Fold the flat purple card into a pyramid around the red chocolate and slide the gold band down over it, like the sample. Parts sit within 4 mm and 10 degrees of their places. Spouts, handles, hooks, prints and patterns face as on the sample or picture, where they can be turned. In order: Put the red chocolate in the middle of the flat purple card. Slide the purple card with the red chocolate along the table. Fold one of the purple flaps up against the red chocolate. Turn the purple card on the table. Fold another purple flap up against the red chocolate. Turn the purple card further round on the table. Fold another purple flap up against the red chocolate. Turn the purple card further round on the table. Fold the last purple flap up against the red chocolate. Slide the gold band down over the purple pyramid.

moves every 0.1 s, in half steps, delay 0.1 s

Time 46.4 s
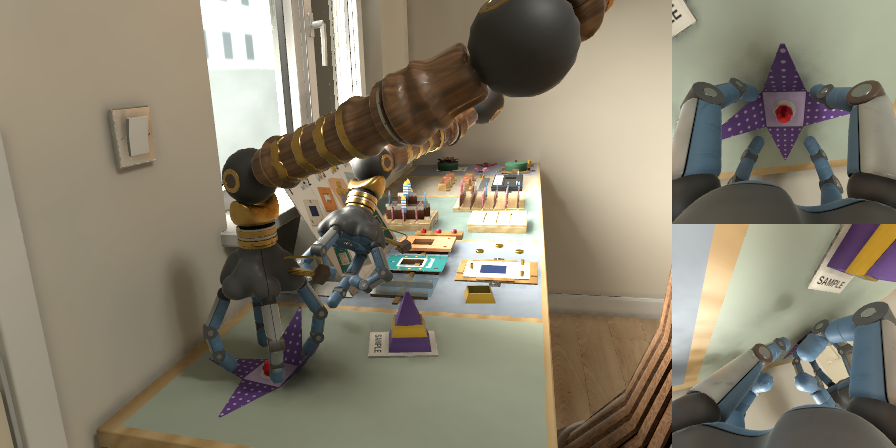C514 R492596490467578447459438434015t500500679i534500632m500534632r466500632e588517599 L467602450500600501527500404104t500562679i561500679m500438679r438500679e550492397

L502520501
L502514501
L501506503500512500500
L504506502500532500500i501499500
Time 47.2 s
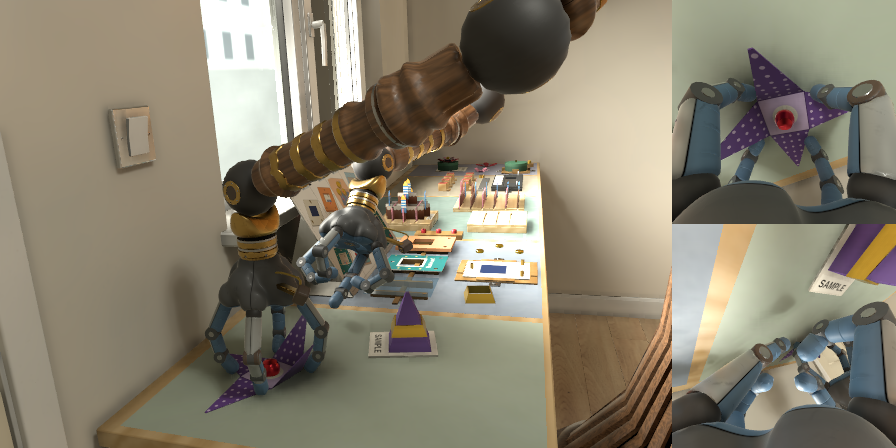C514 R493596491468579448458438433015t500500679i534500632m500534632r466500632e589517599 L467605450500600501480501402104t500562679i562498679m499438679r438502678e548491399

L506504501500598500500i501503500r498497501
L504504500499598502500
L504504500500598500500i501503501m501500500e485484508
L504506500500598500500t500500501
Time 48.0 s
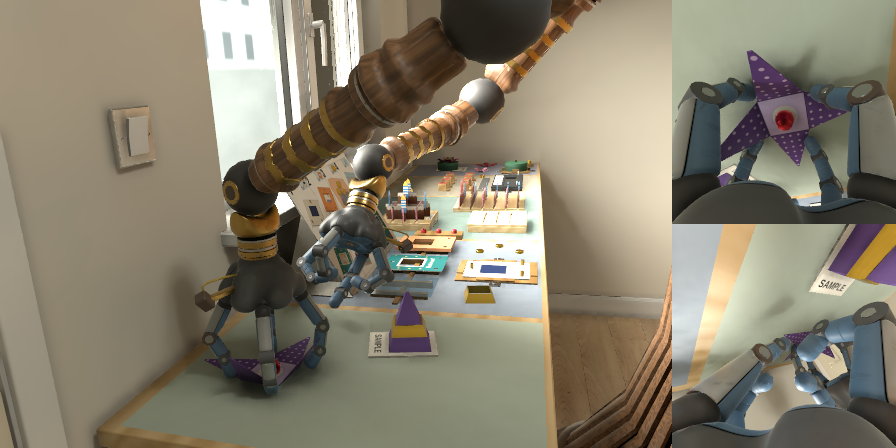C514 R493596491468579448458438433015t500500679i534500632m500534632r466500632e589517599 L467605450500600500400500493105t500562679i562499679m501438679r437500679e543483399

L504506500500494500500i501503501r500497500
L504506500500474500500
L504500500500474500500
L506490501500486500500t500499500i500498501r500501500
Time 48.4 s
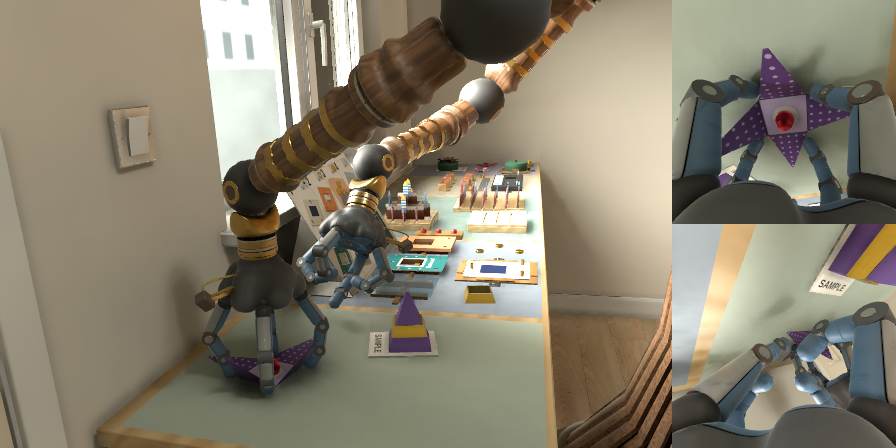C514 R493596491468579448458438433015t500500679i534500632m500534632r466500632e589517599 L467605449500600500401500485105t500562679i562505679m500438679r437497679e543483399

L504476502t500493500i494496500m500506500r506503500
L502460501t500488500i488497500m500512500r512502500
L504458502t500487500i487498500m500512500r512502500
L504466502t500487500i487499500m500512500r512501500
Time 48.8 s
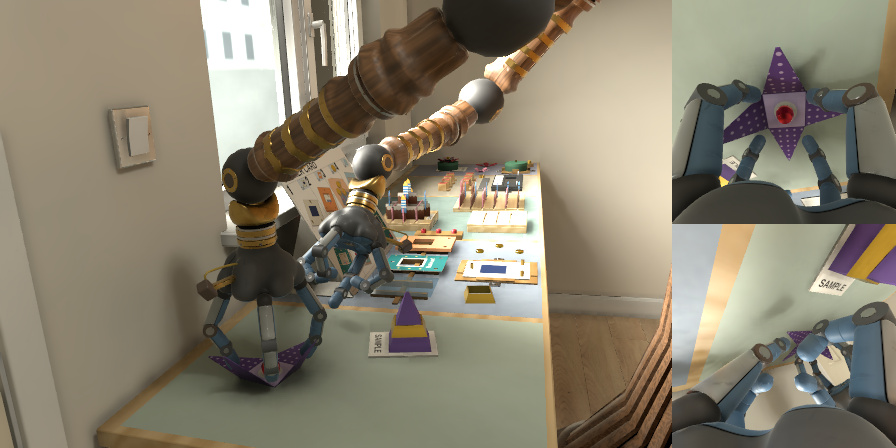C514 R493596491468579447458438433015t500500679i534500632m500534632r466500632e589517599 L467600449500600500402500482088t500553679i555500679m500445679r445499679e544481397

L502478501500486500500t500487500i487500500m500512500r512500500e493490501
L502488501500466500500t500487500i487500500m500512500r512500500
L502496501501440498500t500488500i486500500m500512500r513500500e514534509
L504500502501418498500t500494500i493500500m500511500r512500500
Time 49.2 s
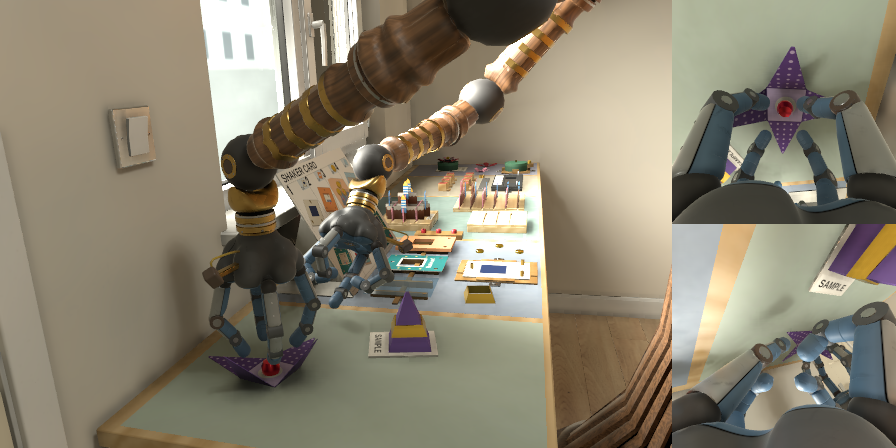C514 R493596491468579447458438433015t500500679i534500632m500534632r466500632e589517599 L467596449500600500407500464057t500536679i539500680m500459679r459500679e544479395

L504500500500408500500t500496500i494500500m500505500r506500500
L502498501497404501500t500498499i497500499r502500499
L502498501498400499500m500503500r502500500
R502498501 L504498502500400500500r502500500
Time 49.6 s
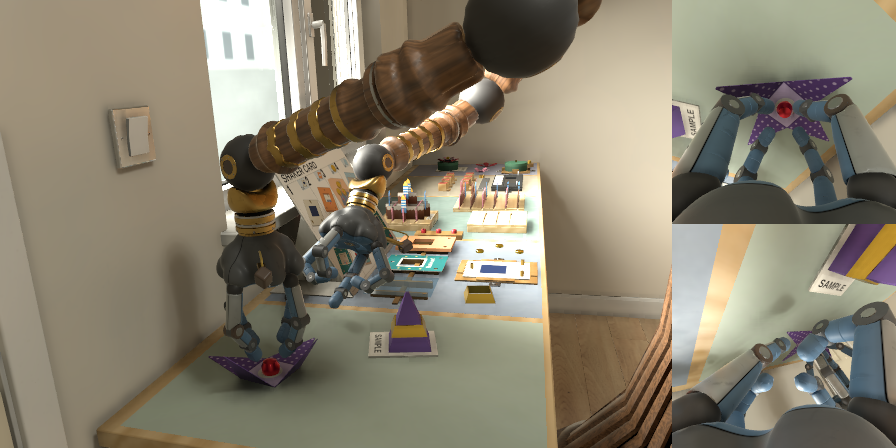C514 R493596491468579448458438433015t500500679i534500632m500534632r466500632e589517599 L467596449500600500452501412044t500530679i532500679m500467679r467500679e548487395

R501500498 L504498502500406500500i499500500
R499504493 L504498502498422499500t500501500e505520513
R496508489503500499500 L500500500501444498500
R493510488 L496506500511472492500
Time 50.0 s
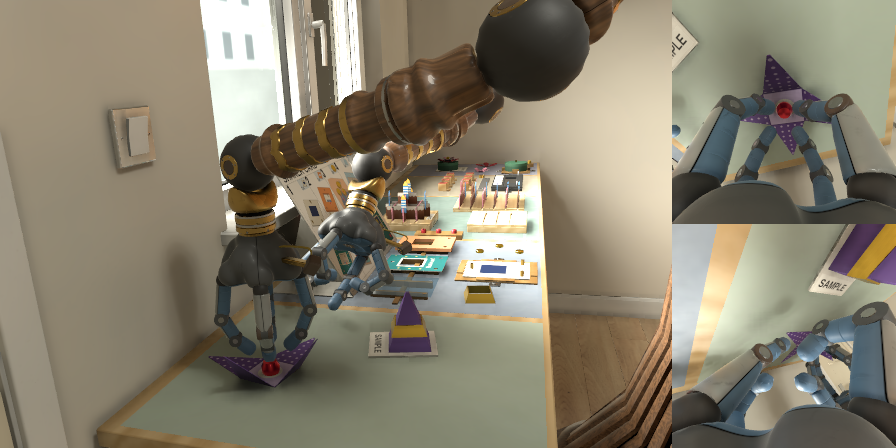C514 R492597490468579448458438433015t500500679i534500632m500534632r466500632e588517598 L467596449501600501515500401042t500531678i531500679m500469679r469500679e552493396

R492512485 L493512497521492488500
R493512483 L494516495527500484500
R492512485503500499500 L496518494529502481500
R492512485 L497518492528500483500
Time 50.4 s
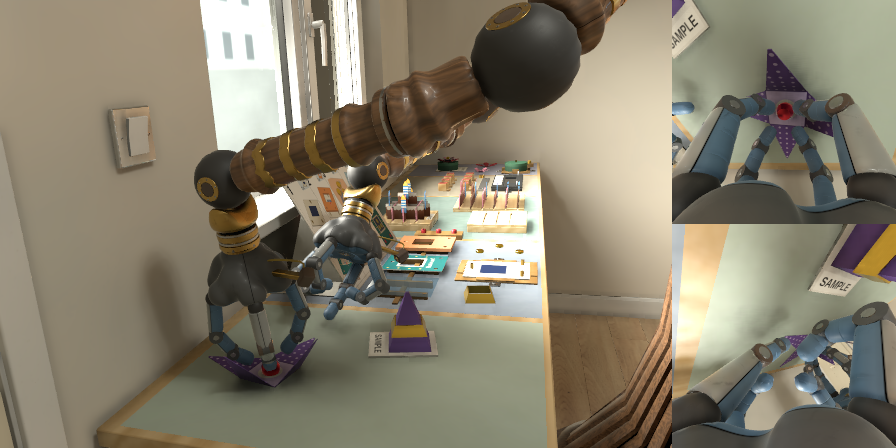C514 R490600486468580449458440432015t500500679i534500632m500534632r466500632e585516593 L466599449511598517523514404042t500531679i531500679m500469679r469500679e551496400

R493512483 L498518495525500485500
R495510487 L501514498516500490500
R495506491 L502510501508500497500
R500502496503500499500 L503506499
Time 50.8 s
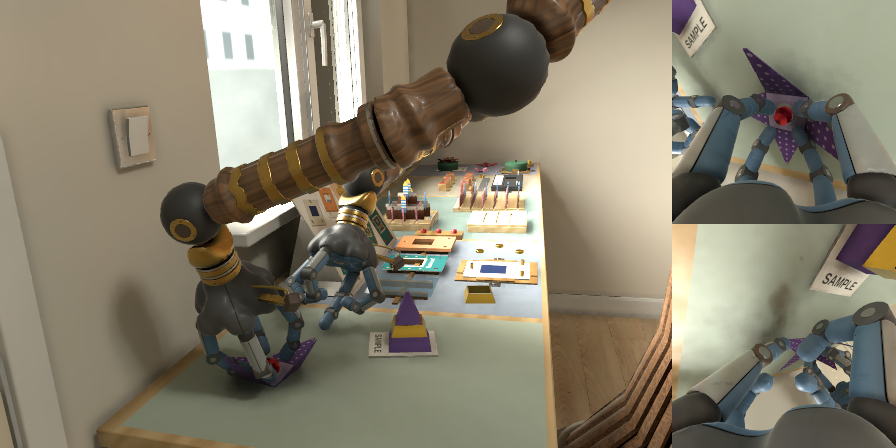C514 R488603482469580449458441432015t500500679i534500632m500534632r466500632e582514587 L465603448521592533525527407040t500530678i531500679m500469679r470499679e546497409

R501500498 L504506500
R500500500500500500500 L504506502t500502502
hold
Lt500504503r498502501
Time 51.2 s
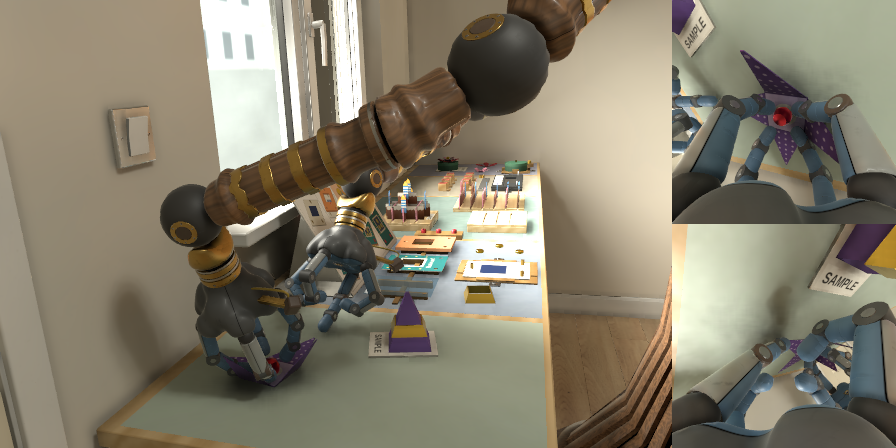C514 R487604482469581450457441431015t500500679i534500632m500534632r466500632e581514586 L465603448520592533525527407039t500528678i531500679m500469679r470498678e546497409

Lr498503501
R499500502 Lt500505503
R491506500500496500500 Lt500506503
R485510499 Lr497502501
R488508497500498500500 Lt500507503
